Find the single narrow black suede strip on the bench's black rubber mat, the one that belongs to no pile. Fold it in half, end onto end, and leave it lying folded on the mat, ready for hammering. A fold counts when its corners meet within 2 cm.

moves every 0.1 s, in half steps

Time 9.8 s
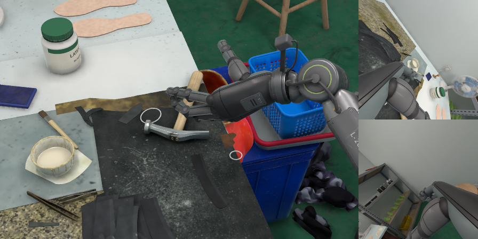C546 R656674687409527469468501595114t518487647i525624648m505625649r485625645l467623622e789650640 L510674457446517582571458556114t518513647i525376648m505376649r485375645l467377622e604682363

R502498499 L501498497
Lm500502500
Li498500500m500523498r500513501l500503501
Li495500500m500552482r500549492l502526508
Li494500499m502565454r502570465l507563495
Li495500499m503548449r503560437l509573462
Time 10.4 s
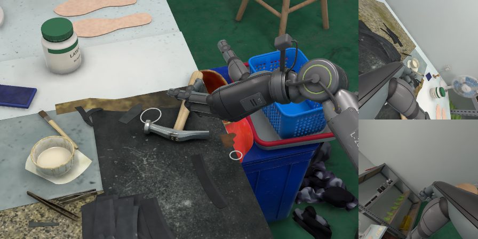C546 R656674687409527469468501595114t518487647i525624648m505625649r485625645l467623622e789650641 L510674457446518582571458556088t518513647i520377648m506438619r486437625l471423627e604682363

Lm502521463r503529444l505547445
Lm501505485l502514454
Lm500502492l500500483
Lm500500494r500500497l501500494
L501498497498502501500l501500498
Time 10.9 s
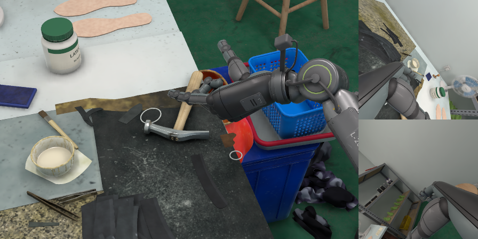C546 R656674687409527469468501595114t518487647i525624648m505625649r485625645l467623622e789650641 L510674457446518582571458556083t518513647i518376647m507449589r488452579l474454573e604682363

L502498495490510507500l501499497
L503498488479520512500
L503500479465534519500
L504502470452544525500
L504506465443552529500
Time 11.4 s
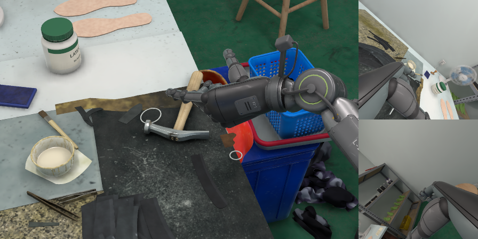C546 R656674687409527469468501595114t518487647i525624648m505625649r485625645l467623622e789650641 L511675454459529586584476549083t518513647i518376647m507448588r488452578l475454571e606674357

L505508464439556531500
L505510464441554530500
L506512466445552528500
L507514468449548528500
L506516471453546526500
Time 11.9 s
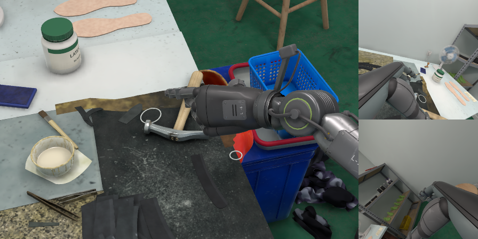C546 R656674687409527469468501595114t518487647i525624648m505625649r485625645l467623622e789650640 L513679448481556580598507519083t518513647i518376647m507448588r488452578l475454571e609658349

L507520472454544524500
L508522474454542524500
L508524474454542524500
L508524474452542525500
L509528476450546525500
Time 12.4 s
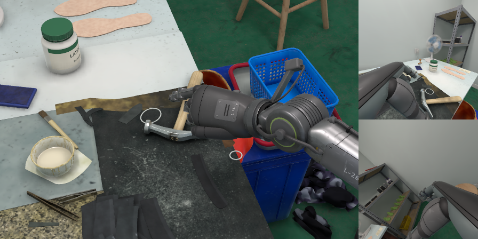C546 R656674687409527469468501595114t518487647i525624648m505625649r485625645l467623622e789650640 L514685443491577563596523486083t518513647i518376647m507448588r488452578l475454571e608653347

L511532475448548526500
L511538477445552528500
L513542476441554530500
L513546476438558533500
L515550475438558533500
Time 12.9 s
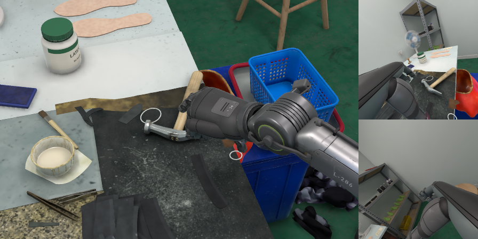C546 R656674687409527469468501595114t518487647i525624648m505625649r485625645l467623622e789650641 L516694437491594533579527445083t518513647i518376647m507448588r488452578l475454571e606655349

L514552478436560532500
L515556480436560532500
L514554482437558531500
L513552485441554530500
L512544488450546525500
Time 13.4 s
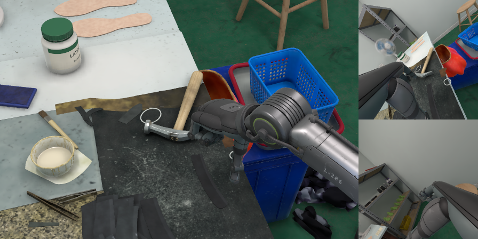C546 R656674687409527469468501595114t518487647i525624648m505625649r485625645l467623622e789650641 L518705432477597499547510412083t518513647i518376647m507448588r488452578l475454571e604662353

L510534493460536519500
L506520495473524513500
hold
hold
L502500499
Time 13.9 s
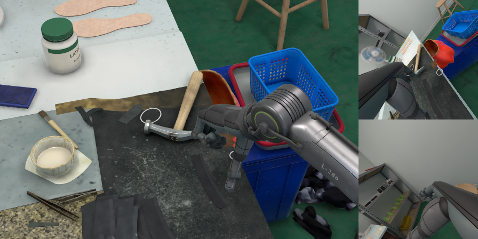C546 R656674687409527469468501595114t518487647i525624648m505625649r485625645l467623622e789650641 L518708431469594488535499406083t518513647i518376647m507448588r488452578l475454571e603667356

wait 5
L504498498
hold
hold
L501498497
hold
hold
hold
hold
L494522501
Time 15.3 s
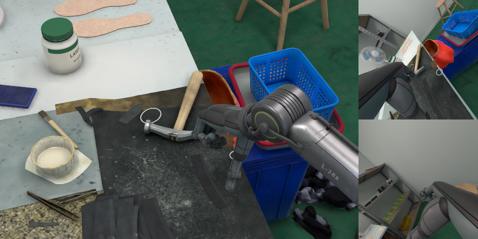C546 R656674687409527469468501595114t518487647i525624648m505625649r485625645l467623622e789650641 L518708431469594488534499406083t518513647i518376647m507448588r488452578l475454571e603667356

L487546501
L485566500
L487566500
L491554500
L497538499
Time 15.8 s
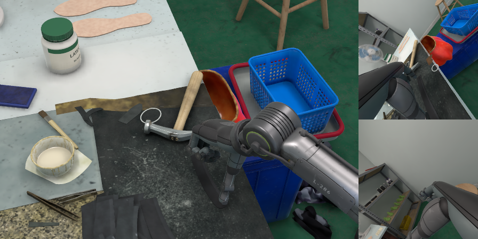C546 R656674687409527469468501595114t518487647i525624648m505625649r485625645l467623622e789650641 L516719431469594488534499406083t518513647i518376647m507448588r488452578l475454571e604677360

L500522500
hold
hold
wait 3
L502500499
L502504499
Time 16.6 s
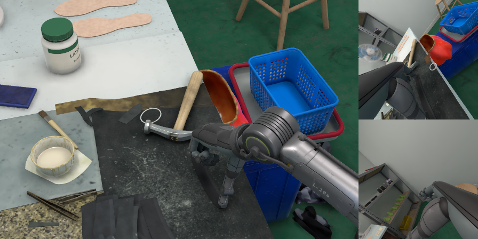C546 R656674687409527469468501595114t518487647i525624648m505625649r485625645l467623622e789650640 L516721431469594488534499406083t518513647i518376647m507448588r488452578l475454571e604680361

hold
L501504497
L501504497
hold
L502504499
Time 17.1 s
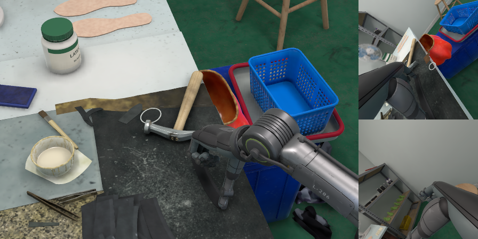C546 R656674687409527469468501595114t518487647i525624648m505625649r485625645l467623622e789650641 L516722431469594488534499406083t518513647i518376647m507448588r488452578l475454571e605680362

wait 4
L501504497i501500500
hold
L501506497i501502501
Li501504501
Li501506502
Lt501499500i501507502
Li502508503
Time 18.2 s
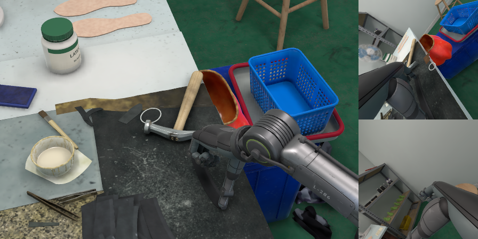C546 R657674687409527469468501595114t518487647i525624648m505625649r485625645l467623622e789650640 L516723431469594488534500406083t517514646i517378648m507448588r488452578l475454571e605681362

Lt502498501i502509503
L500506496i502510503
Li502511503
L500506496499500498500
Lt502497501
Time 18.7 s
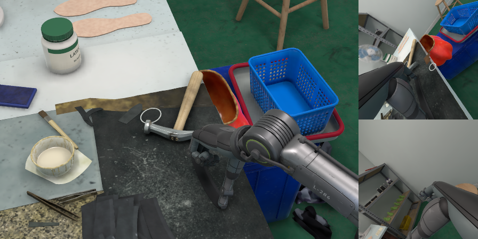C546 R657674687409527469468501595114t518487647i525624648m505625649r485625645l467623622e789650640 L516722432468594489534501406082t518514646i518380649m507448588r488452578l475454571e605681362

Lt501495502i501505502
Lt500494502i500502501
Li500501500
Lt500493501i500501500
Lt500494501
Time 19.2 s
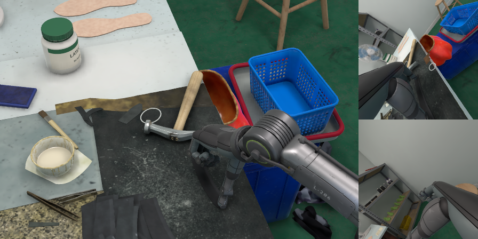C546 R657674687409527469468501595114t518487647i525624648m505625649r485625645l467623622e789650641 L516722431469594489534500406079t517511647i517380649m507448588r488452578l475454571e605681362

L500508496
Lt501493501i501500500
Lt501493501
hold
Lt501493500
hold
Lt501493500
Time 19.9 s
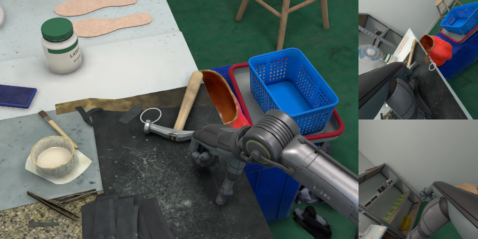C546 R657674687409527469468501595114t518487647i525624648m505625649r485625645l467623622e789650640 L516722431469594489534501406073t516505647i517380649m507448588r488452578l475454571e605681362

Lt501492501
Lt501492501
Lt501492501
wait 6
Lt502497500
Lt502487501i500511503m500500499r500500499l500500499
Lt503474500i501524504m500500496r500500496l500500497
Lt504462498i502536503l501500497
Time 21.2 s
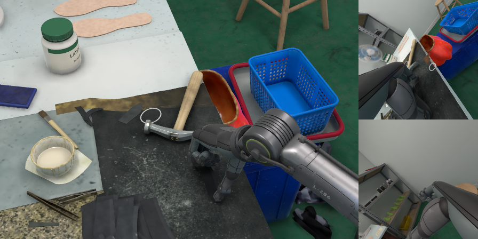C546 R657674687409527469468501595114t518487647i525624648m505625649r485625645l467623622e789650640 L516722432469594489534500406055t515490648i517387651m507448586r488452576l475454569e605681362

Lt504466497i503534502m500500496r500500496l501499497
L501510493t504475496i503530498m500500496r500500497l501499497
L502508490i503524497r500500497l501499497
L503506488i503522497m500500496r500499497l500500497
R502496495 L502504490t500496499i503518496m500500496r500499497l500500497
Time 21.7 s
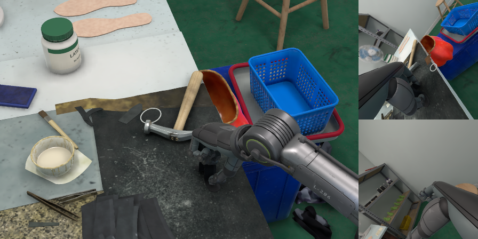C546 R656674687409527469468501595114t518487647i525624648m505625649r485625645l467623622e789650641 L516722432468594490534501406011t520459644i518413650m507448580r488452571l475453565e605680361

R503496496 L503500492t501496491i503517495r500499497
L502498495t500497489m501500497r500499497l500499497
R502496499 Li501506498m501499497
L502494499t500502496r500499498
Lt500503499m500499498r499498498l500499499
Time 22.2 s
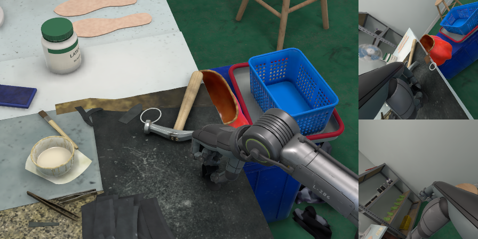C546 R656674687409527469468501595114t518487647i525624648m505625649r485625645l467623622e789650641 L516722431469594488534500406001t520456633i521428646m508447575r488451568l474452561e605680361

hold
Ll500499499
hold
Lt502487486i501503488r500499499
Lt501489489i500501489r500499500
Lt500497493i500497489m500501505r500501504l500500503
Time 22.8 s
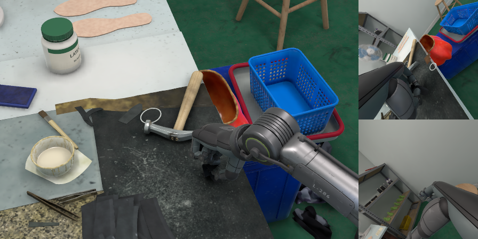C546 R656674687409527469468501595114t518487647i525624648m505625649r485625645l467623622e789650640 L516721431469594488534500406000t522448623i521430636m508447575r488449566l474450560e605680361

Lt498515503i499490493m500502509r500503510l502504506
Lt498520505i499490495m500501508r500502507l501503509
Lt499518504i499492497m499500509
Lt500509502i499495498m499499509r500500502l500500504
Lt501503500m499499509r500500502l501500502
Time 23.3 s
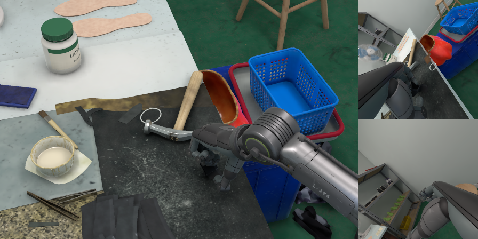C546 R656674687409527469468501595114t518487647i525624648m505625649r485625645l467623622e789650640 L516721431469594488534500406019t520470628i520418629m507448589r488451575l474454570e604680361

Li500499499m500499506r500500502
Lr500500502
Li500501500
Li500502500m500500501r500501502
hold
Li500502500m500501500
Li500502500m500500499
Lm500500499
Lt499504500i499497500m500500498
Lt499508501i499492501m500500497
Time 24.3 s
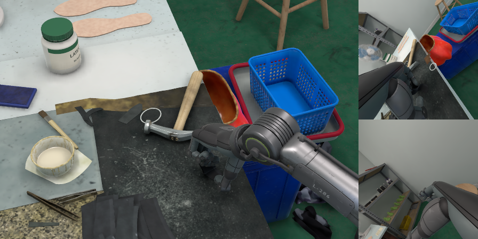C546 R656674687409527469468501595114t518487647i525624648m505625649r485625645l467623622e789650640 L516721431469594488534500406020t520470628i520418629m507448591r488452578l475454571e605680361

Lt496510506i498487506
Lt498511512i499491510m500500497
Lt498511515i499490515
Lt500509514i499493514
Lt503505509i500495509
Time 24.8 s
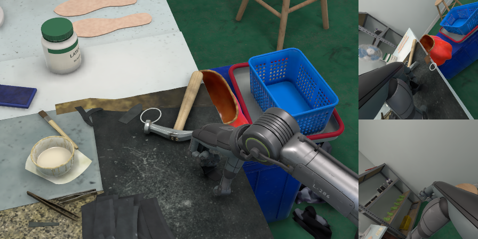C546 R656674687409527469468501595114t518487647i525624648m505625649r485625645l467623622e789650640 L516721431469594488534500406045t517487644i518401646m507448587r488452578l475454571e605680361

Lt502502504
Lt502500501
hold
Lt500501500m500500501
Lt498501500
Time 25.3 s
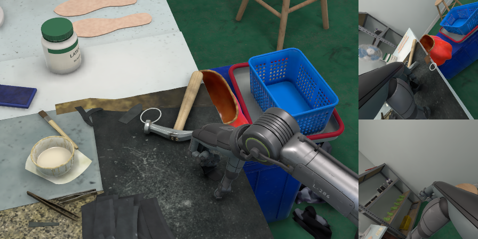C546 R656674687409527469468501595114t518487647i525624648m505625649r485625645l467623622e789650640 L516721431469594488534500406048t519489648i518399649m507448588r488452578l475454571e605680361

Lt498500500
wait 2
L501494497
L501492497
L502490499
L502490499
L500488500
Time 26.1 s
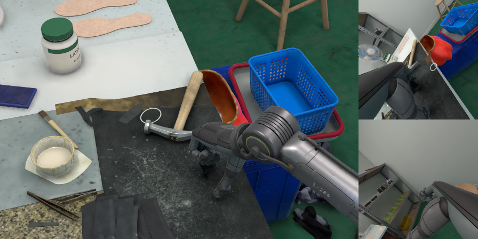C546 R656674687409527469468501595114t518487647i525624648m505625649r485625645l467623622e789650641 L516720431469594488534500406048t518489648i518399649m507448588r488452578l475454571e604679361

L499488498
R504498498 L501488497
L501490497
L502492499
hold
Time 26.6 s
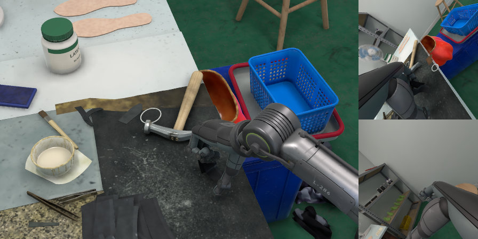C546 R656674687409527469468501595114t518487647i525624648m505625649r485625645l467623622e789650640 L516719431469594488534500406048t518489648i518399649m507448588r488452578l475454571e604677360

hold
hold
hold
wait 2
L500500500506496504500t500498497i500503495
L500500500514492507500t500495491i500505492
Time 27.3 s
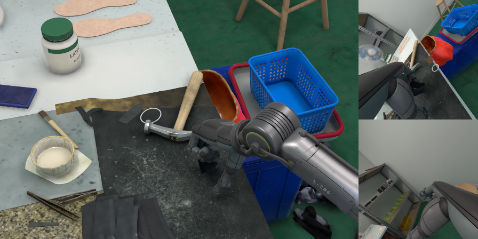C546 R656674687409527469468501595114t518487647i525624648m505625649r485625645l467623622e789650640 L516718431469594489535500406046t518488648i518401648m507448588r488452578l475454571e604677360

L501500502522486510500i500504492
L501502502527482511500i500503493
L499502503527482511500t500498498i500501499
L499502503526484512500t500494497i500505499m500500499r500500499l500500499
L499502503522486510500t498499498i499500499m500500501r500500501l500500501
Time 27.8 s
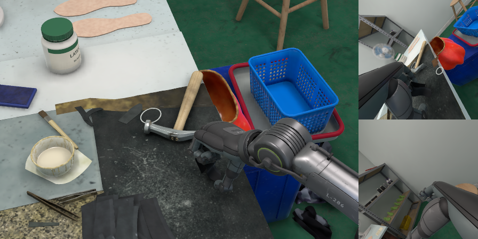C546 R657674687409527469468501595114t518487647i525624648m505625649r485625645l467623622e789650640 L515719432463593500543517412037t518482639i518406640m507448588r488452578l475454571e610677356

L501500502518490509500t500501498m500500501
Li500498499m500500501r500500501l500500501
hold
hold
hold
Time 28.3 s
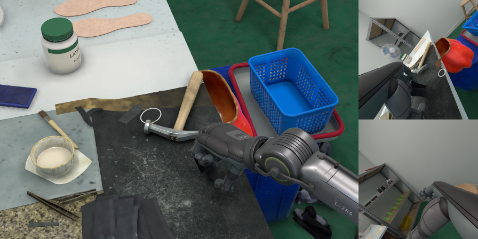C546 R656674687409527469468501595114t518487647i525624648m505625649r485625645l467623622e789650640 L515719433459591505546525415038t518483637i518406638m507448589r488452579l474454571e612678354

hold
L500498500t500496494i500503494
L499498498t501495492i501505492
L499496498500498500500t501495492i501504492
L499496498t501496496i501504496
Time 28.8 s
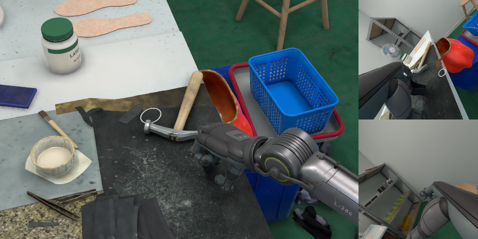C546 R656674687409527469468501595114t518487647i525624648m505625649r485625645l467623622e789650640 L515719433460591505547525415030t519477629i519411630m507448589r488452579l474454571e612678354

Lt501497499i501504499
Li501505500
Lt500498500i500505500
Li500505500
Lt500496500i500505500
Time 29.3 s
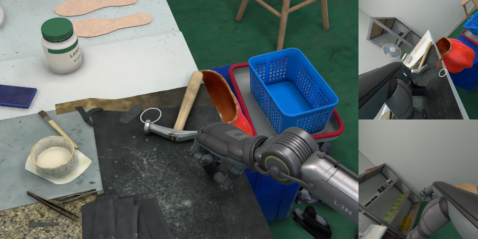C546 R656674687409527469468501595114t518487647i525624648m505625649r485625645l467623622e789650640 L514719433459591505547525416023t519474628i520418630m507448589r488452579l474454571e612678354

Lt501495500i501505500
Li501505500
Lt501497500i501505500
Lt500497500i500505500
Lt500497500i500505500
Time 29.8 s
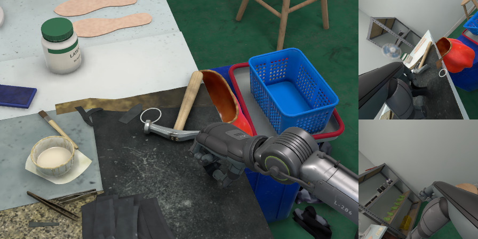C546 R656674687409527469468501595114t518487647i525624648m505625649r485625645l467623622e789650640 L514719433459591505547525416013t520468628i521425630m507448589r488452579l474454571e612678354

Lt500497500i500506500
Lt500496500i501506500
Li501506499
Lt500496499i501506499
Lt500497499i500506499
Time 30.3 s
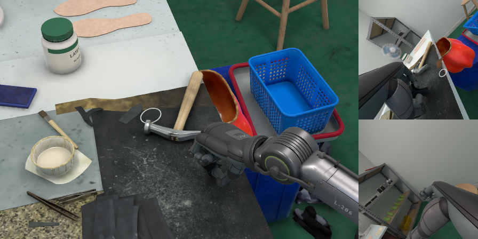C546 R656674687409527469468501595114t518487647i525624648m505625649r485625645l467623622e789650640 L514719433459591505547525416004t520462628i522432630m507449588r488452579l474454571e612678354

Lt500496500i500506500
Lt500497500i501506499
Lt500496500i501506499
Lt500495500i501506499
Lt500495500i500505499
Lt500495500
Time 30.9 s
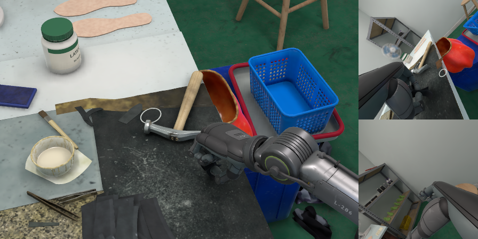C546 R656674687409527469468501595114t518487647i525624648m505625649r485625645l467623622e789650640 L514719433459591505547525416000t520458629i522439631m508448589r488452579l474454571e612678354

Lt501496498i501504497r500500499l501500499
Lt501490494i502510493m500500497r500500497l501499497
Lt502484491i503515489m500500496r500500496
Lt502483491i503516489l501500497
Lm500500496r500500496l501500497
Lm500500496
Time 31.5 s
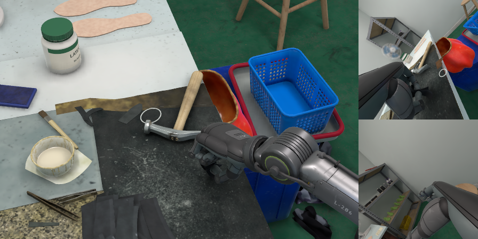C546 R656674687409527469468501595114t518487647i525624648m505625649r485625645l467623622e789650640 L514719433459591505547525416000t521456628i523439630m508448584r488452575l475453568e612678354

Lm500500496r500500497l500500497
Lm500500496r500499497l500500497
Lm500500496r500499497
Lt502485492i503514490m500500498
Lt501494495i501503495m500500502r500500502l500500502
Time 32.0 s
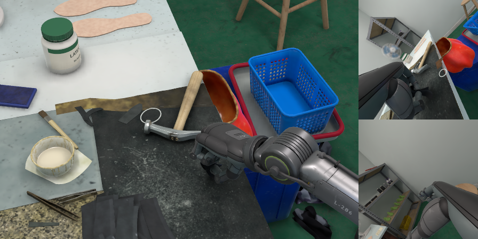C546 R656674687409527469468501595114t518487647i525624648m505625649r485625645l467623622e789650640 L514719433459591505547525416000t521457628i523439630m508448578r489452570l475453564e612678354

Lt500506500i499488499m500502505r500501505
Lt500512501i498484500m500500508l500501506
Lt499514502i497481501m500500507
Lt499509501m499498506r500500503l500500504
Lt500502500i499496501m499499504
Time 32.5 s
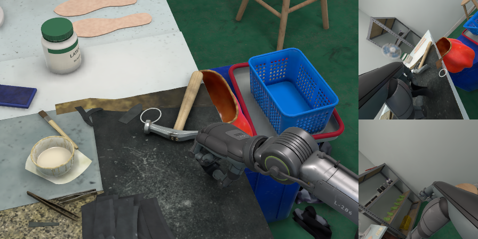C546 R656674687409527469468501595114t518487647i525624648m505625649r485625645l467623622e789650640 L514719433459591505547525416017t520469628i520420629m508449587r489453576l474454570e612678354

Lm500500502r500500502
Li500502500m501500500r500500502
Lm500500499
hold
hold
Lt500503500i500497500
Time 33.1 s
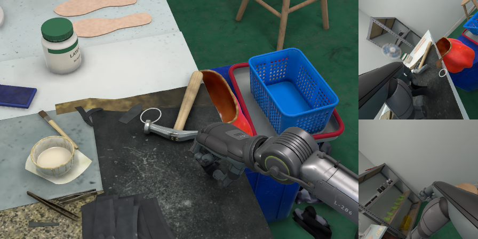C546 R656674687409527469468501595114t518487647i525624648m505625649r485625645l467623622e789650640 L514719433459591505547525416017t520468628i520420630m507448588r489453579l474453571e612678354

Lt499507500i499493500
Lt498510502i498490502
Lt496511508i498490507
Lt496508511i499494510
Lt499505508i500497507
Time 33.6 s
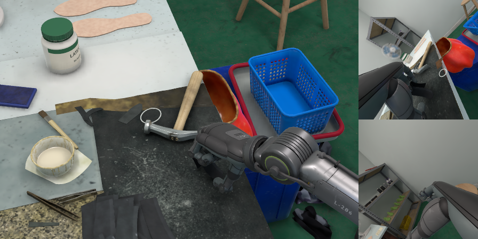C546 R656674687409527469468501595114t518487647i525624648m505625649r485625645l467623622e789650640 L514719433459591505547525416037t516482637i518407638m507448588r489453579l474453571e612678354

Lt501503505i500497505
Lt501502502
L500494500497502499500t500501501
L500488500495504498500t500501500
L497478499489508494500
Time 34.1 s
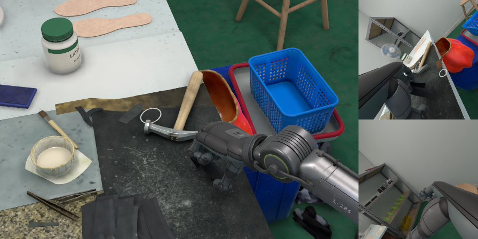C546 R656674687409527469468501595114t518487647i525624648m505625649r485625645l467623622e789650640 L514718433460592504546524415040t518484640i518404641m507448588r489453579l474453571e612677355

L496468497481514491500
L492460497474518488500
L489458494472520487500
L487460491473518489500
L487468491478516490500
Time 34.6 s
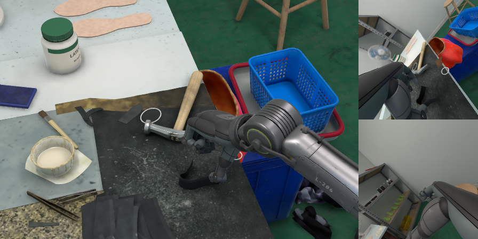C546 R656674687409527469468501595114t518487647i525624648m505625649r485625645l467623622e789650640 L513711432467594493537506407041t518485640i518404641m507448588r489453579l474453571e604673358

L491478491483512492500
L495486494
hold
hold
L501498497
hold
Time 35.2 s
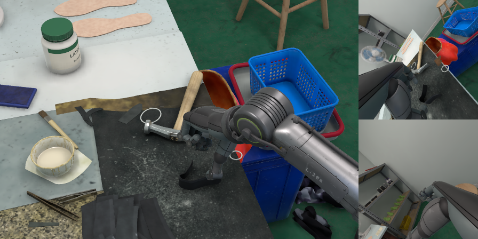C546 R656674687409527469468501595114t518487647i525624648m505625649r485625645l467623622e789650640 L512709431469594489533500406041t518485640i518404641m507448588r489453579l474453571e600671361

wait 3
Lt500502501i499497502
Lt502507505i499489506
Lt501519508i500483508
Lt501522506i501480505
Lt497518502i501483500
Lt501510499
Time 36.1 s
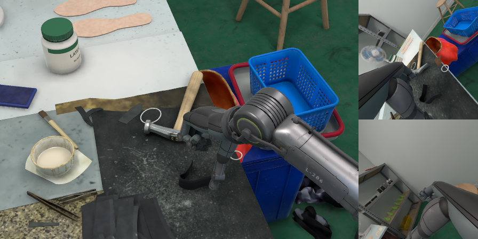C546 R656674687409527469468501595114t518487647i525624648m505625649r485625645l467623622e789650640 L512709431469594489534500406076t518508648i518380649m507448588r489453579l474453571e600671361

Lt499505499
hold
Lt499501500
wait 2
L499498498502492499500i500504501
L496500497502484499500t500496501i500510502
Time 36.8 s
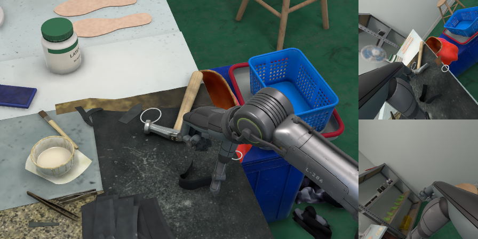C546 R656674687409527469468501595114t518487647i525624648m505625649r485625645l467623622e789650640 L511709430469595489535500406082t518513647i518378648m507448588r489453579l474453571e600671361

L493500494503472496500t500493501i500512501
L490500493506462495500t500490501i500512501
L489500494507454492500t500490500i500511500
L489500494507450492500t500489500i500505500
L486500493507448492500t500491500i500504500
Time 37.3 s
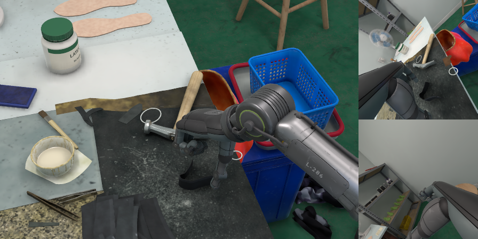C546 R656674687409527469468501595114t518487647i525624648m505625649r485625645l467623622e789650640 L510710429477596485559501419058t518497648i518395649m507448588r489453579l474453571e599673362

L485500492508448494500i500507500m500500499r500499499
L485500492508448494500t500501500i500501500m500500501r500499500
L487502491507448492500t500499500
L487502491507448492500m500500501
L487500491506448493500
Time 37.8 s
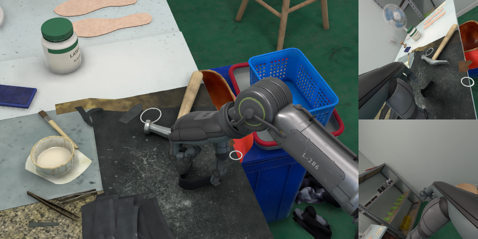C546 R656674687409527469468501595114t518487647i525624648m505625649r485625645l467623622e789650640 L507710428488598484583501444054t518494648i518396649m507448589r489452578l474453571e597677366

L487500491506450493500
L488500493506454495500
L490500493505462496500
L493500494503472496500
hold
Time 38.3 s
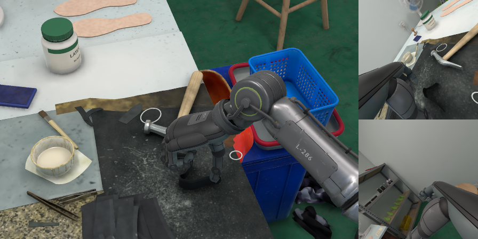C546 R656674687409527469468501595114t518487647i525624648m505625649r485625645l467623622e789650640 L505711427496599486595499468054t518493648i518396649m507448589r489452578l474453571e595680371

L498498496500492500500
hold
hold
hold
L502514499t500499500i500501500
L504530498t500496500i500505500
